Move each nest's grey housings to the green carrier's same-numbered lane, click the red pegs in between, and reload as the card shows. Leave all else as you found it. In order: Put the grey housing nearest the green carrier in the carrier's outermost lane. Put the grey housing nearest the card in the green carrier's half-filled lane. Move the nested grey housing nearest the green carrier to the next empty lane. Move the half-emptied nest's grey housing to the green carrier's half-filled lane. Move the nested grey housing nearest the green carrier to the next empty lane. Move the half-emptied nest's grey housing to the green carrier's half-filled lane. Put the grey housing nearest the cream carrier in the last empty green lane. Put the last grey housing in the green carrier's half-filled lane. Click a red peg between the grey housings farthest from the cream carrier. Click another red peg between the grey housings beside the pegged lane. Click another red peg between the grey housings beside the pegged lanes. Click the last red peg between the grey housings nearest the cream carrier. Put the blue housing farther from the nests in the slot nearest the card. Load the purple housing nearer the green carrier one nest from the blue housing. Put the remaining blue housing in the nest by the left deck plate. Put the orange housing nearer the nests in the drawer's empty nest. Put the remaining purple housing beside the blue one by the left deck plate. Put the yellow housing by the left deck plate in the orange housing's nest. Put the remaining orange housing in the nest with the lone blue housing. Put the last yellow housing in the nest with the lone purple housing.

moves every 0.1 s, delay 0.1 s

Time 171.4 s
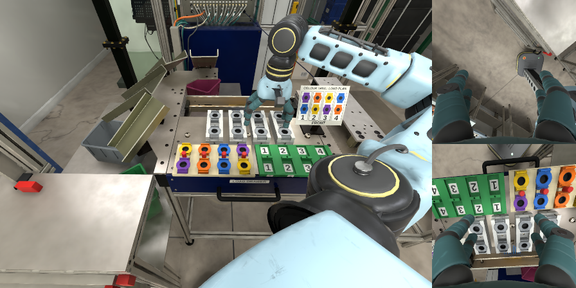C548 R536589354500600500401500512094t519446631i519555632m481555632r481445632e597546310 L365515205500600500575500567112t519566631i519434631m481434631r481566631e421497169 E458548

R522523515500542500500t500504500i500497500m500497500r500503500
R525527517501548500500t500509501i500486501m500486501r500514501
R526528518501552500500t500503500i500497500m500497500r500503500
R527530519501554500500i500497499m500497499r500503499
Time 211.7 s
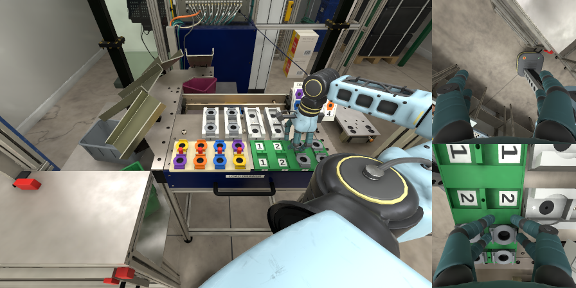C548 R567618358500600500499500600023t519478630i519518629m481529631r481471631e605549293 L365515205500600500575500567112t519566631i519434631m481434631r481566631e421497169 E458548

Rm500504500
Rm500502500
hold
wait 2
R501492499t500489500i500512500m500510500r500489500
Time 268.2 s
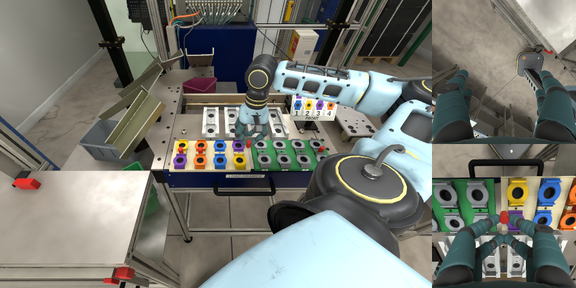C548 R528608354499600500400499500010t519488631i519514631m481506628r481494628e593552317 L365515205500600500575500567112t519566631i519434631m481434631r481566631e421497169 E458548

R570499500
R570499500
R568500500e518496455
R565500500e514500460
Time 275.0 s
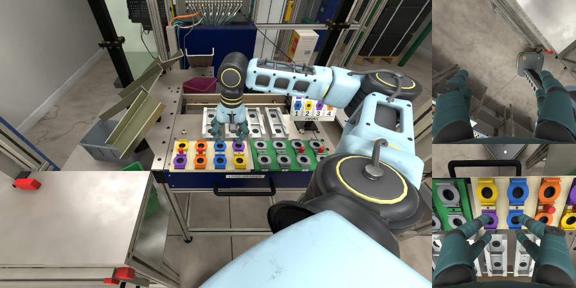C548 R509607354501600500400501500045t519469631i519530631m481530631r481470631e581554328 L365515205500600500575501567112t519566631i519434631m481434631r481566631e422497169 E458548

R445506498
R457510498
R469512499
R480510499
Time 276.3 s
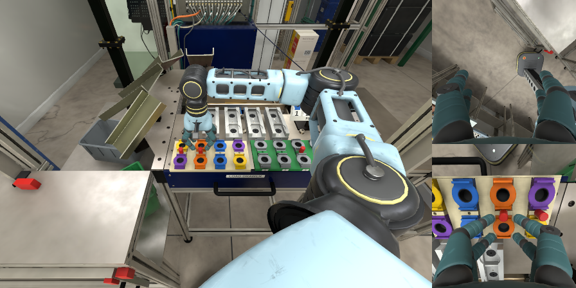C548 R486614354500600500400500500030t519477631i519523631m481523631r481477631e561558339 L365515205500600500575500567112t519566631i519434631m481434631r481566631e422497169 E458548

Rt500505498i500494498m500493498r500507498
Rt500504500i500496500m500495500r500505500
Rt500502500i500498500
Rt500502499i500496499m500497499r500503499
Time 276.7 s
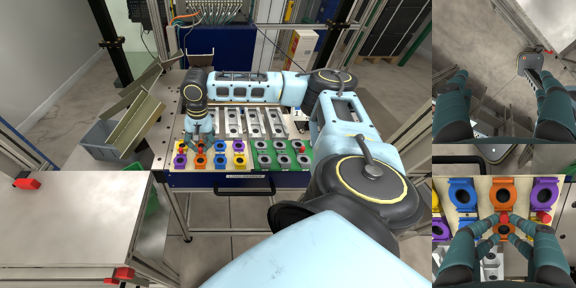C548 R486616354500600500400500500013t519486631i519515631m481513631r481487630e561558339 L365515205500600500575500567112t519566631i519434631m481434631r481566631e422497169 E458548

Rt500505497i500491496m500493496r500507496
Rt500508497i500487495m500490495r500510495
R501498499t500507497
R501493499t500508497
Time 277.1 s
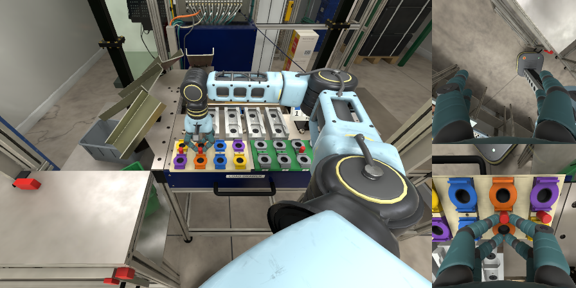C548 R486616354500600500400500500011t519487630i519514630m481507628r481493628e561558339 L365515205500600500575500567112t519566631i519434631m481434631r481566631e422497169 E458548

R501485499i500488495
R501478499
R502474499
R506479499
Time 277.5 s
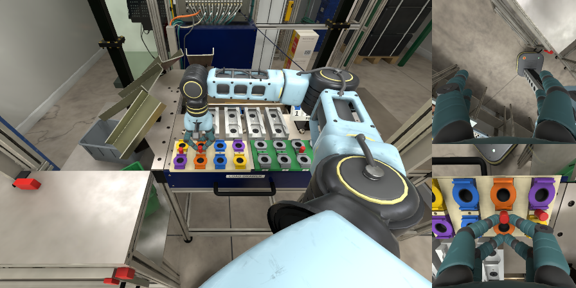C548 R486613353500600500400500500010t519487630i519514630m481506628r481493628e561557339 L365515205500600500575500567112t519566631i519434631m481434631r481566631e422497169 E458548

R512488499
R522495500
R533498500
R546499500
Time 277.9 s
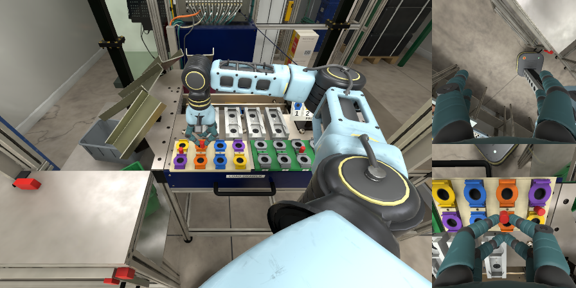C548 R489608353500600500400500500010t519487630i519514630m481506628r481493628e564556338 L365515205500600500575500567112t519566631i519434631m481434631r481566631e422497169 E458548

R556499500
R563500500
R568500500
R570500500
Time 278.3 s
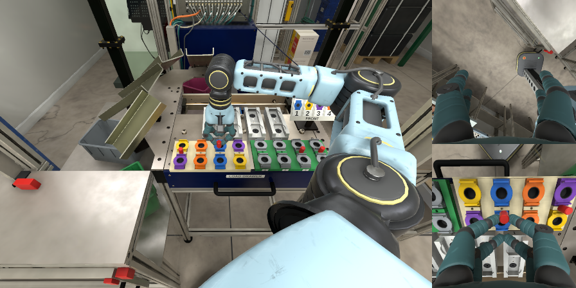C548 R501608354499600500400499500010t519487630i519514630m481506628r481493628e577555331 L365515205500600500575500567112t519566631i519434631m481434631r481566631e422497169 E458548

R570499500
R571499500
R570499500e537492451
R569499500e531495452
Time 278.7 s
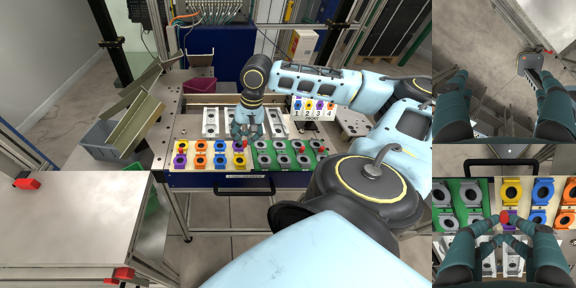C548 R525608354499600500400499500010t519487630i519514630m481506628r481493628e592552317 L365515205500600500575500567112t519566631i519434631m481434631r481566631e421497169 E458548

R565500500e526496454
R557503499e520497460
R547507499
R535511499
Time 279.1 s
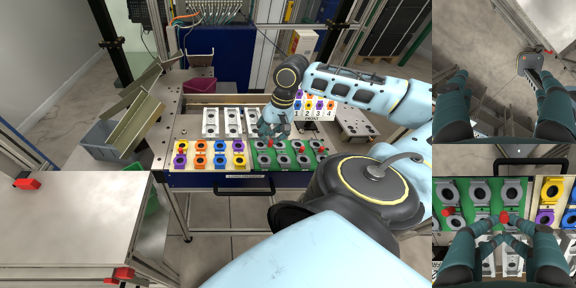C548 R545608354499600500400499500010t519487630i519514630m481506628r481493628e601550302 L365515205500600500575500567112t519566631i519434631m481434631r481566631e421497169 E458548

R525513500
R515510500
hold
R503502499
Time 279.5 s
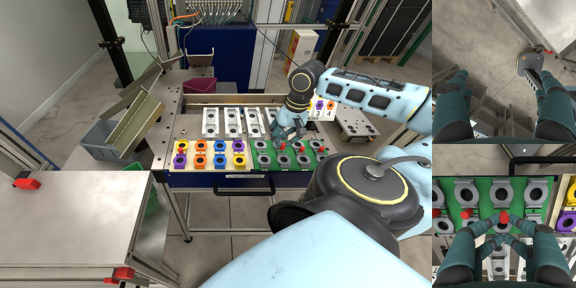C548 R554611354500600500400500500010t519487630i519514630m481506628r481493628e604549296 L365515205500600500575500567112t519566631i519434631m481434631r481566631e421497169 E458548

hold
hold
R501502500500500501500
R501503500500500502500
R501506500499500503500
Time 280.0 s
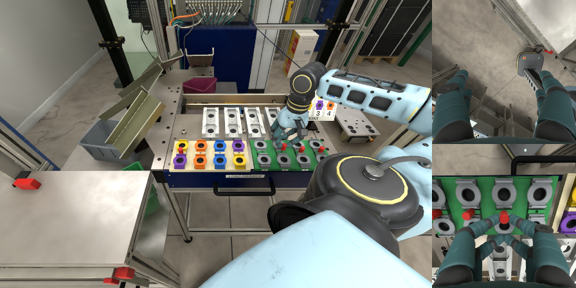C548 R555612354500600500400500500010t519487630i519514630m481506628r481493628e604549296 L365515205500600500575500567112t519566631i519434631m481434631r481566631e421497169 E458548

R501506500
R500505499
R500503499
hold
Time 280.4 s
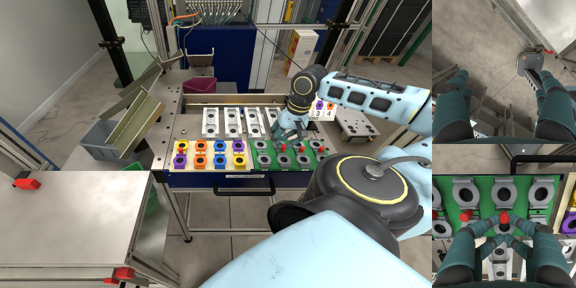C548 R555614355497600499400497500010t519487630i519513630m481506628r481493628e604549296 L365515205500600500575500567112t519566631i519434631m481434631r481566631e421497169 E458548

hold
Rt500509497i500485494m500492497r500508497
R501502500t500515494i500477489m500484492r500515492
R501503500t500516493i500476488m500483491r500517491
R500505500i500475487m500483490
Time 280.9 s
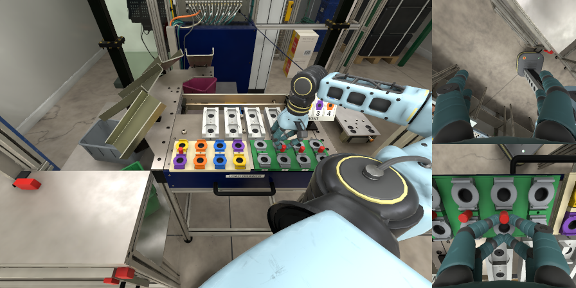C548 R555615355497600499400497500009t519488630i519513630m481505628r481494628e604549296 L365515205500600500575500567112t519566631i519434631m481434631r481566631e421497169 E458548

R500506499
R500507500
R501507500
R501507500
